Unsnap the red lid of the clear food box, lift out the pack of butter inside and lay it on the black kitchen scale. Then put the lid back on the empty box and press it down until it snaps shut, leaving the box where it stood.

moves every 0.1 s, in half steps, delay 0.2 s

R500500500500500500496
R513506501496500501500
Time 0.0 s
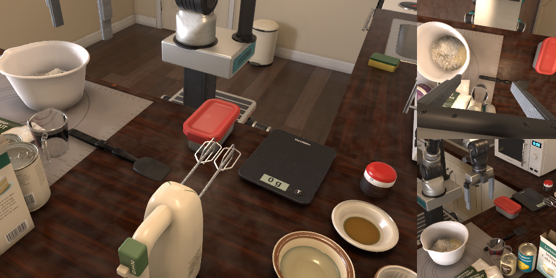C536 R436573447500600500590500456128e478497524

R532516502491500505500
R565530503482500509500
R597544504475500513500
R621556504467500515500
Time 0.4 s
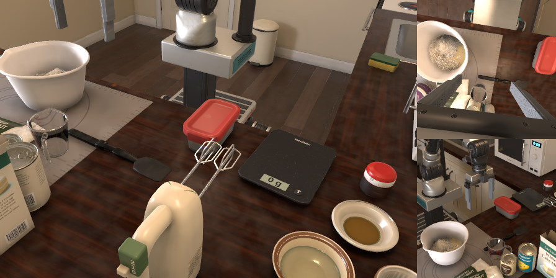C536 R438575447499600497590500456124e479496526

R635562506464500518500
R641566507462500519500
R643566508462500519500
R641564507461500517500
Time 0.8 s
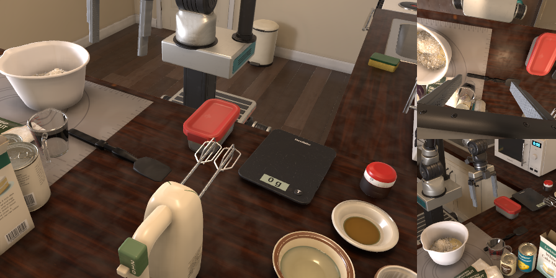C536 R457584448489597480590501456124e490490540

R635560508463498516500
R626558507465498516500
R614554506468498513500
R605550506472500510500
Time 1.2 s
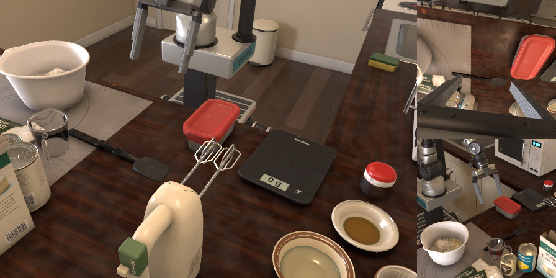C536 R479594449479589460590501456124e498489554

R597550506474500509500
R593550505475500509500
R590552504476498511500
R590552502475498509500
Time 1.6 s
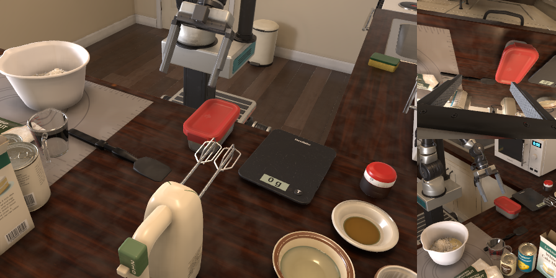C536 R496602450472580447590502456124e501489555

R591554500474498509500e479524356
R587550499473500507500
R572540499479500506500
R552528500485498504500
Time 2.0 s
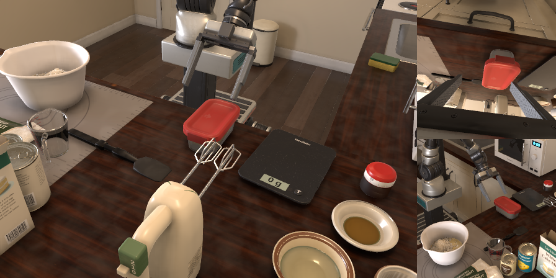C536 R510611451468571437590502456124e499490540

hold
hold
R502502499
hold
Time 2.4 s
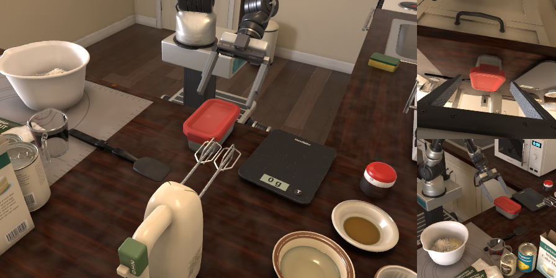C536 R518616451466564431590500456124e499496521

hold
R498524494500500500487
R495546489
R494568485
R491574484
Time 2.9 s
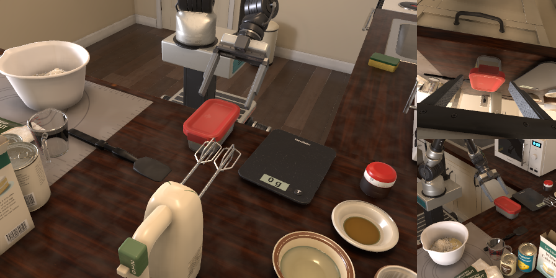C536 R518618451466564431590500457111e499496520

R494566487
R495552489
R496532493
hold
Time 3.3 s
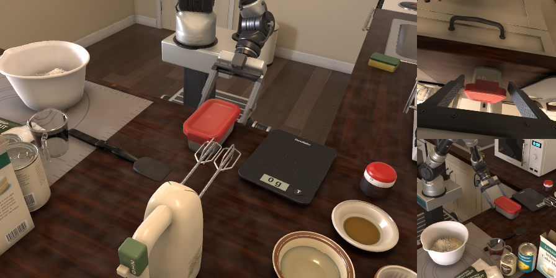C536 R517629448466564431590500456111e500504505

hold
hold
hold
R500502500500500500461
hold
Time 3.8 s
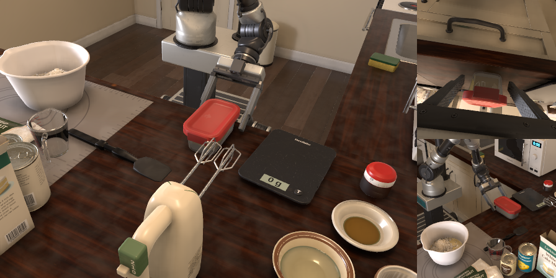C536 R516632448466564431590500457111e500508501

hold
hold
hold
hold
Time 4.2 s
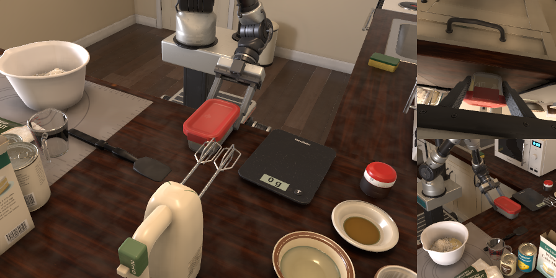C536 R516632448466564431590500457078e500508500

R501500502500500500493
R501500502500500500504
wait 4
R501500502513502494500
R501502504523502487500
R502502506534500482500
R502502506540500481500
R504500507542500478500
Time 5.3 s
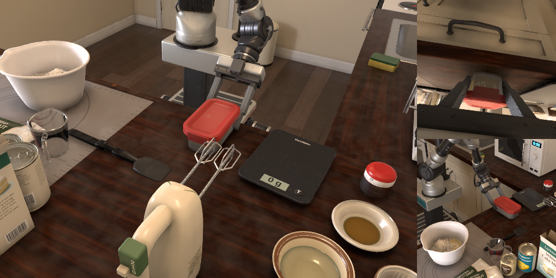C536 R517632448468569435590501456078e498506503

R505500505540500479500
R507498502527500484500
hold
hold
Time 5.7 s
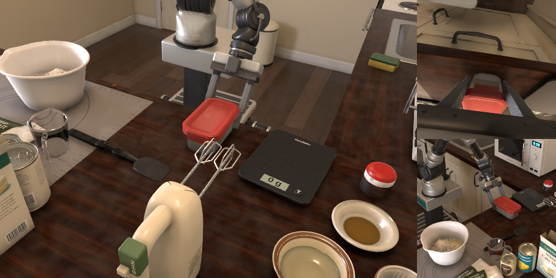C536 R517632449476584452590501456079e491500512

hold
hold
hold
R500500500499498498533
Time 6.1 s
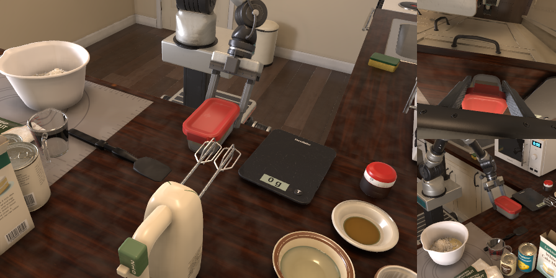C536 R517632449479588458590500456078e490500513

hold
hold
hold
R500500500
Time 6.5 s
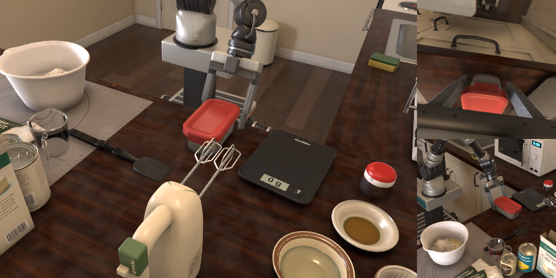C536 R517632449480588457590500456110e490500513

hold
R497496497506500498500
R494492487513500494500
R487484477522502490500
R484478465531502485500
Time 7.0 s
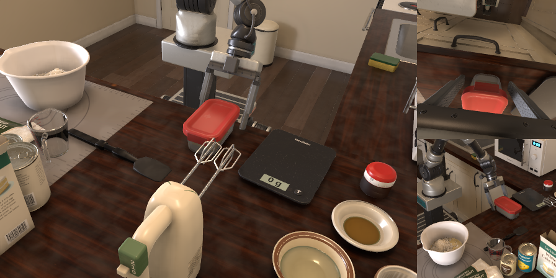C536 R517632449480589459590500457111e489500514

R482470459538500481500
R481466455542500478500
R482466457542498478500e406556453
R484468463540498479500
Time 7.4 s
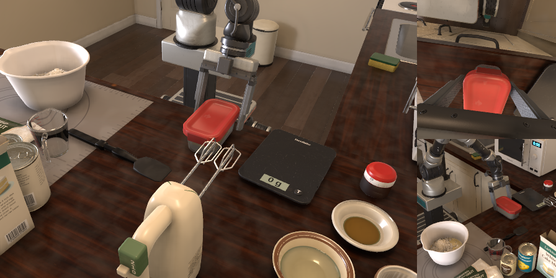C536 R514628444486596475590501456111e481502512

R488476470533498483500
R490486480523498487500
R494496487514500492500
hold
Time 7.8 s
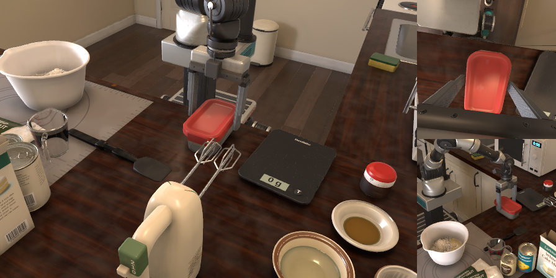C536 R512623438497600495590500456111e468510505

hold
hold
hold
R500500500500500500482
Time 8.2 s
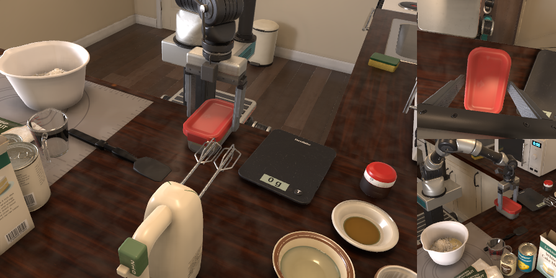C536 R511623437500600500590500456111e465514502

hold
hold
hold
hold
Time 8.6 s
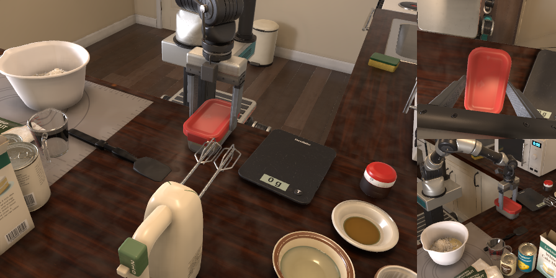C536 R511623437500600500590500456097e465514502

R500500500500500500494
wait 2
R500480500
R500460500
R500450500
R500454500
R499468498
hold
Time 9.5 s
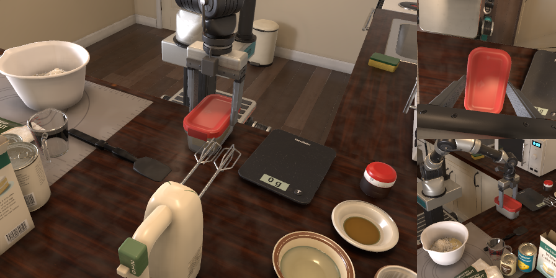C536 R511619437500600500590500456097e466512504

R500494500
hold
hold
R478500510
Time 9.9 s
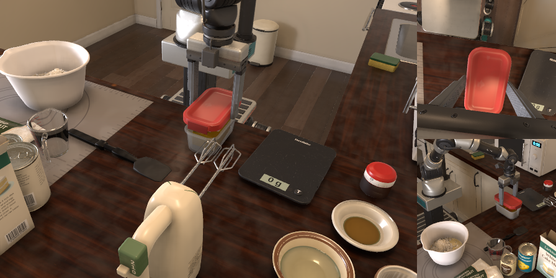C536 R511615437500600500590500456097e466511505

R451500524e474488534
R414500541e460480559
R388500554500498500500e453476577
R376506561e453476584
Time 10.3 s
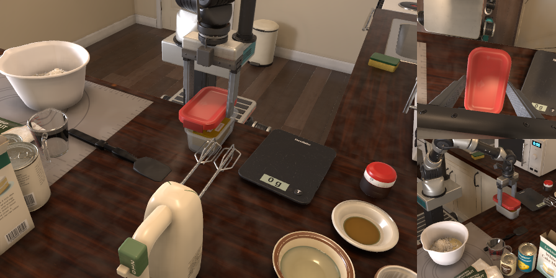C536 R507615439500600500590500456097e465510507

R378516561e457482578
R403544548e461498546
R434572533e466514512
R466588518e472526481
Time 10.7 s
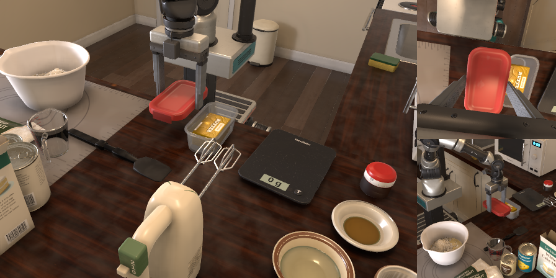C536 R488616448500600500590499457097e457506519

R484586509
R495570504
R498552501
R500532500
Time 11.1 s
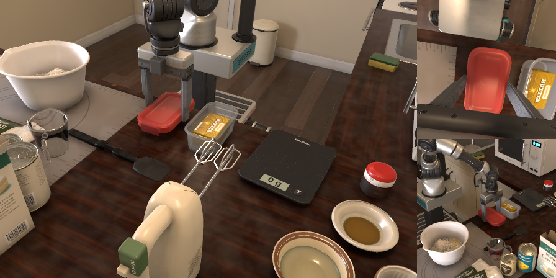C536 R481629451500600500590500457097e452510519

hold
hold
hold
hold
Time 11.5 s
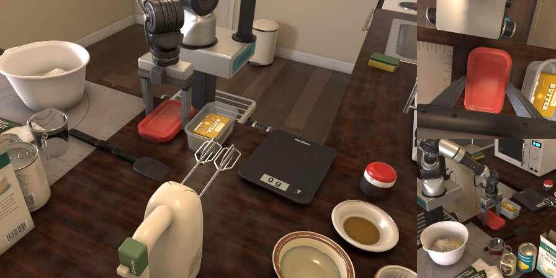C536 R481634451500600500590500457097e452512516

R500502500498500501515
hold
hold
hold
R500486500
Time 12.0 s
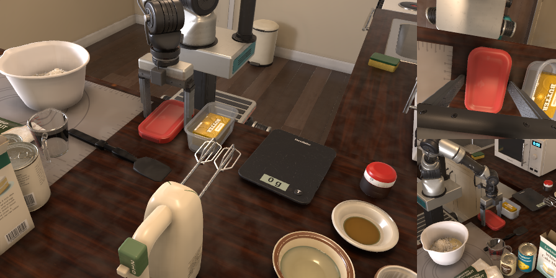C536 R481635451500600500590500457112e452512516

R500464500
R500432500
R501400498500496500500e513468548
R509390495500486500497
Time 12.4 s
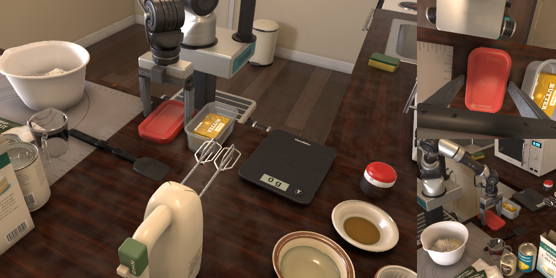C536 R481633451500600500590500457112e452511517

R520400490502468499500
R535430484502448499500
R549462476502426499500
R558484471500412500500e479532456
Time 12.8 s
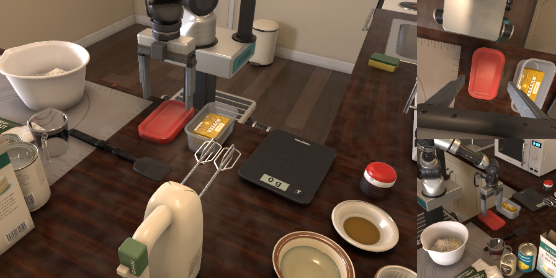C536 R482617450500600499593500463109e455506524

R564496470500404500500e477540446
R566502469500402500500e480544441
R566504469500400500500e487546439
R566504467500400500500e493548438
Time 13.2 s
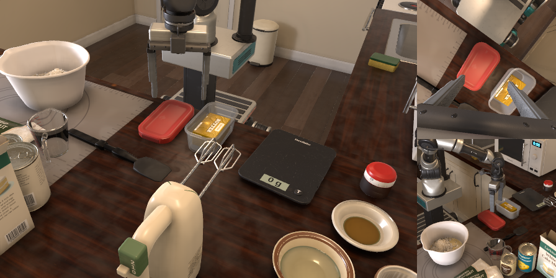C536 R491612446500600500600500507109e452510519

R564502468500402500500e497548438
R560502471500408500500e502544441
R555502474500416500500e504540447
R546502479499430498500
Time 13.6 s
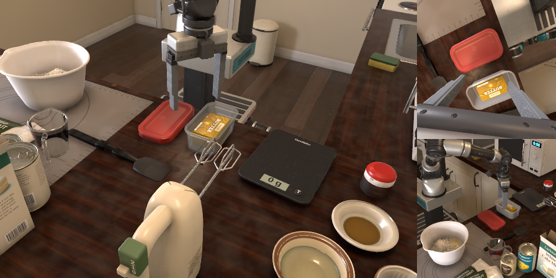C536 R502612441500600500581500559109e451517509

R534502482499448498500
R522502490500466500500
R513500494498482501500
hold
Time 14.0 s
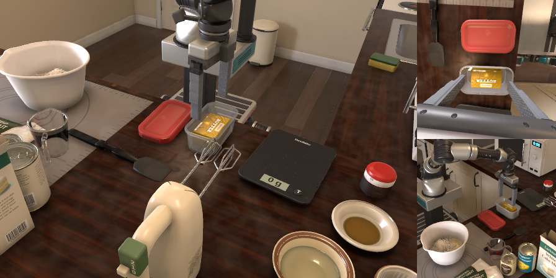C536 R509613437500600501550499587109e452523501

R502500499
hold
hold
R498516501
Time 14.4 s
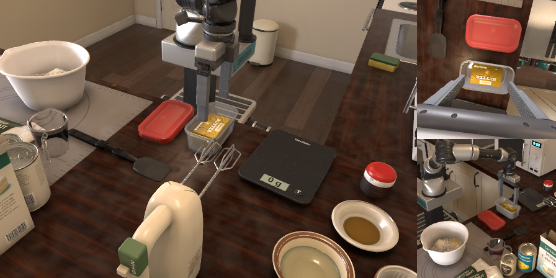C536 R511613437500600500543500590109e452524500

R498534501
R498552501
R500562500
R500564500e494528479
R500562500e494530479
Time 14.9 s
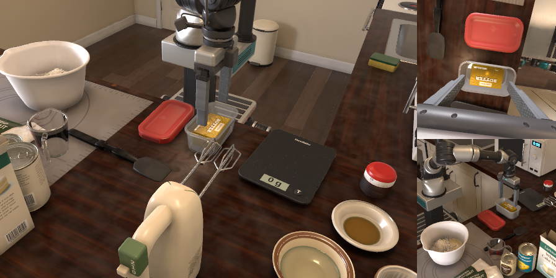C536 R511617437500600500543500590109e452525499

R500552500
R500540500
R500526500
hold
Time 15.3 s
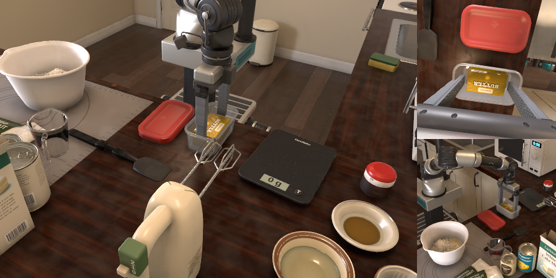C536 R511627437500600500543500590109e451529496

hold
hold
R500500500500502500497
hold
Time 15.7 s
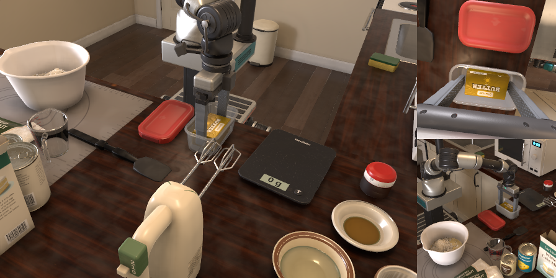C536 R511630437500600500543500590109e451531495

R500500500500500500497
hold
R500500500500500500497
hold
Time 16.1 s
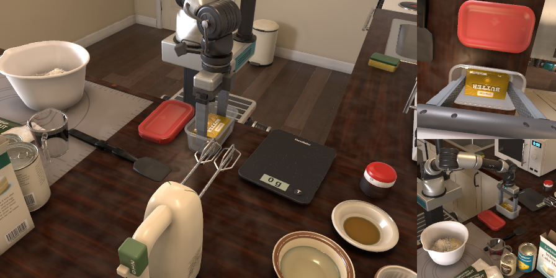C536 R511630437500600500544500590103e451530495

R500500500500500500497
hold
R500500500500500500497
R500500500500500500497
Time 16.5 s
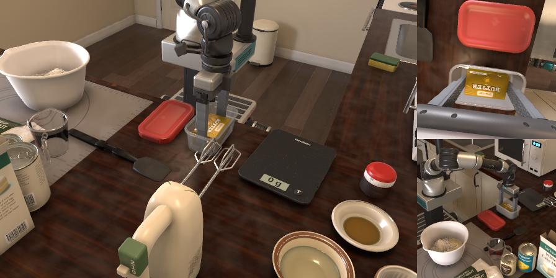C536 R511630437500600500543500590099e451530495

R500500500500500500497
hold
R500500500500500500497
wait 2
R500476500
R500450500
R499420498
R506406498e506468523
R524412489500502500500
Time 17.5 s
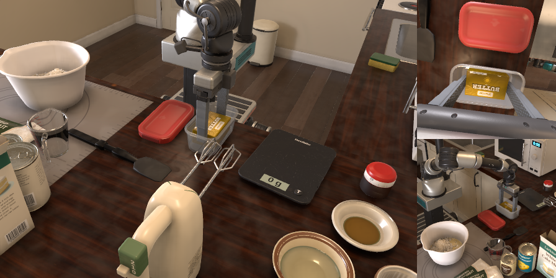C536 R511628437500600500543500590098e451529496

R549428480
R582454465500504500500
R609476453500506500500e584516437
R628490446500508500500e600528425
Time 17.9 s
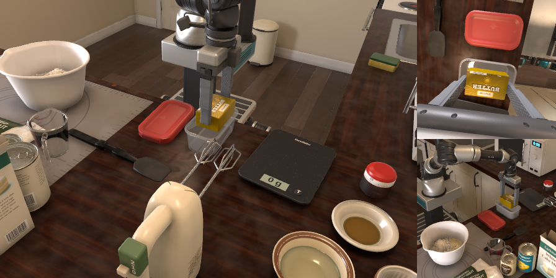C536 R514614435500600500544500590098e454525498

R636498444500510500500e610536424
R636506444500510500500e615540429
R630516445500508500500e617546436
R619532450498508501500e607550445
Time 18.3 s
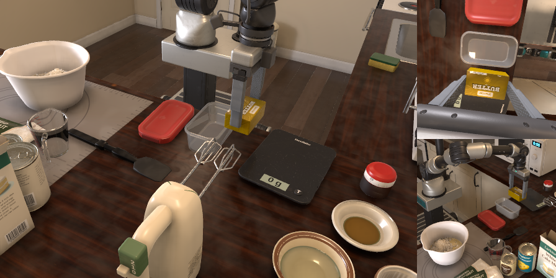C536 R532611427500600500548500588098e469528487

R600546458498506501500
R574550469
R550542478498504499500
R528526488
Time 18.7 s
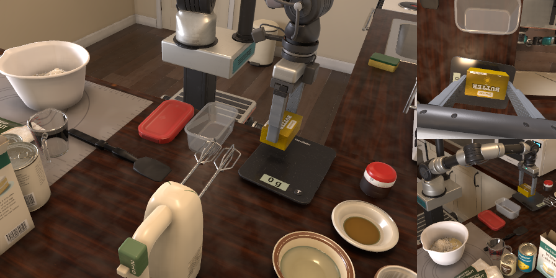C536 R552615419499600501552500586098e487536477

hold
hold
R502500499
hold
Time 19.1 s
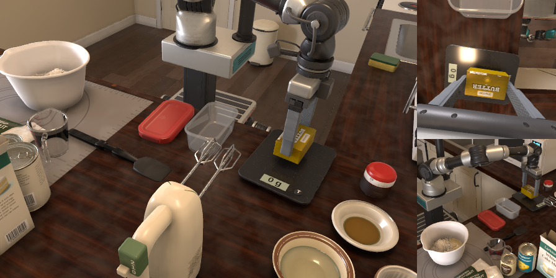C536 R559621416500600500553500585098e493540474

hold
R500514500
R500526500
R500536500
R500532500
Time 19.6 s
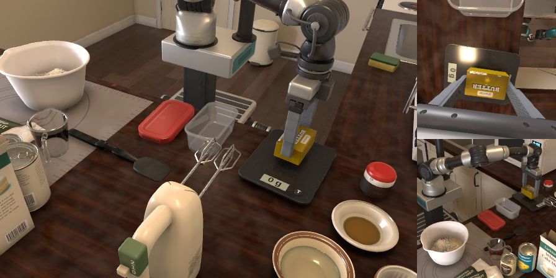C536 R559622416500600500553500585098e493540474

hold
hold
hold
hold
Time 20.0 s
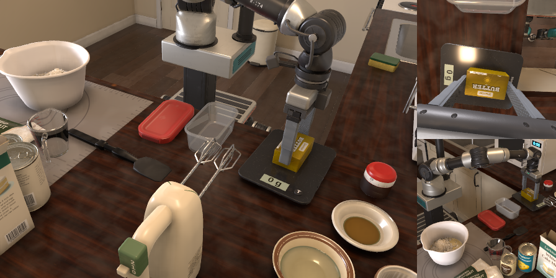C536 R559627416500600500553500585098e493542473

hold
R500504500500500500516
hold
R500502500
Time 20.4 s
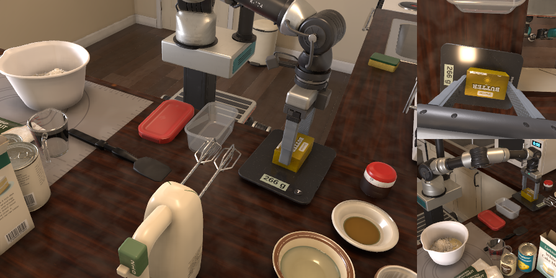C536 R559627416500600500553500585099e493542473

hold
R500486500
R500462500
R494434502500502500500
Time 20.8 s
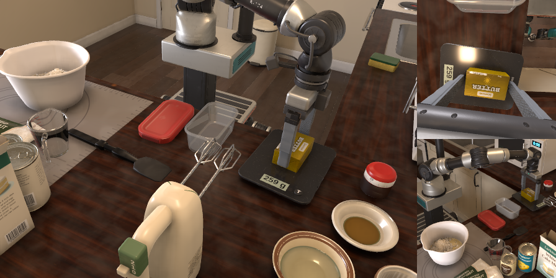C536 R559627416500600500553500585114e493542473

R485416506500508500500e490466517
R461420517500520500500
R432444531500536500500
R400470544502552499500
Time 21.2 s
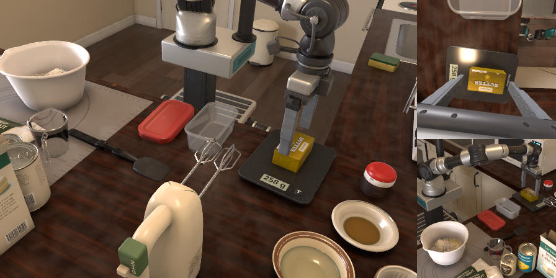C536 R558617417500600499555500583114e493539475

R380488554502564499500e401436561
R369496559502570499500e397436572
R364498563502574499500e405436582
R362500565502574501500e415436590
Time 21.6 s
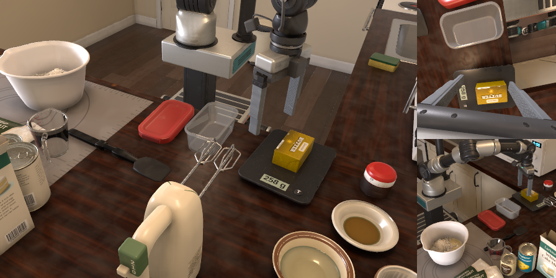C536 R542612423500600499576500565114e481529482

R362500565502574501500e425438596
R362502565502574501500e436440599
R362500563502574499500e445444602
R362502563502574499500e456448603
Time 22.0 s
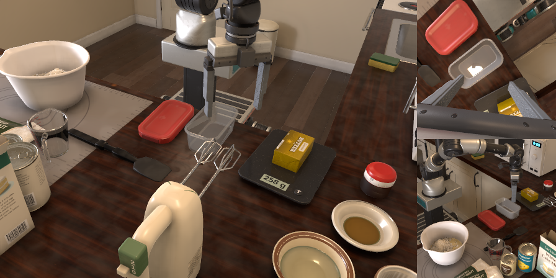C536 R520612434500600499596500528114e466519496

R364502563502574499500e468452602
R373506558502568501500e478458593
R388512552501562502500e486468577
R410518542501550502500
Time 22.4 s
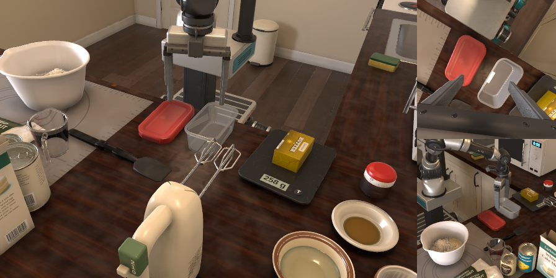C536 R498612443501600500599499487114e457510513

R434520531501536502500
R456518521502522499500
R476510511500512500500
hold
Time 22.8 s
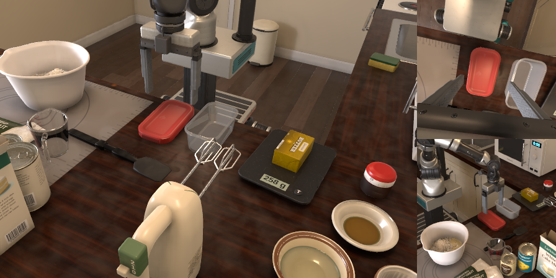C536 R483614450500600500592500461114e455505524

hold
hold
hold
R500526500500500500497
